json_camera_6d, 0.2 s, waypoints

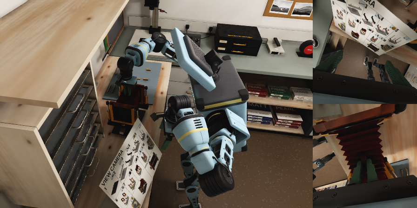R -175 -65 1417, -3 73 68, -97 -18 15, 11. L 30 148 1054, -29 71 64, -4 -68 73, 110. Base. Camera 1175, 3 -73 -68
{"right": {"position": [-0.175, -0.065, 1.417], "rotation": [-0.237, 0.656, -0.716, -0.971, -0.183, 0.154], "gripper": 0.011}, "left": {"position": [0.030, 0.148, 1.054], "rotation": [-0.956, -0.187, -0.227, -0.041, -0.680, 0.732], "gripper": 0.110}, "base": [0.000, 0.000, 0.000]}

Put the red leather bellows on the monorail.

{"right": {"position": [-0.175, -0.064, 1.418], "rotation": [-0.237, 0.645, -0.726, -0.971, -0.184, 0.153], "gripper": 0.034}, "left": {"position": [0.029, 0.147, 1.053], "rotation": [-0.956, -0.187, -0.227, -0.041, -0.680, 0.732], "gripper": 0.110}, "base": [0.000, 0.000, 0.000]}
